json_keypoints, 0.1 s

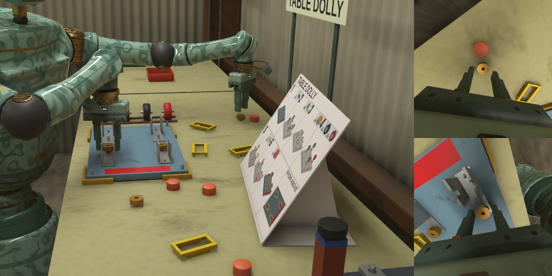R 428 -62 44, 0 0 -100, -96 -28 0, 39. L 653 436 48, 0 0 -100, -21 -98 0, 39. Base. Camera 1071 -1131 495, -31 89 -33, 94 33 2
{"right": {"points": [427.7, -61.6, 164.3, 455.7, -53.3, 44.3, 399.6, -69.8, 44.3]}, "left": {"points": [652.8, 435.4, 167.9, 646.4, 406.9, 47.8, 658.9, 464.5, 47.9]}, "base": [0.0, 0.0, 0.000]}

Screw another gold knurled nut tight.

{"right": {"points": [428.5, -61.5, 164.7, 448.9, -40.6, 44.7, 407.8, -82.2, 44.7]}, "left": {"points": [652.8, 435.4, 167.8, 646.4, 406.9, 47.8, 658.9, 464.6, 47.9]}, "base": [0.1, -0.1, 0.000]}
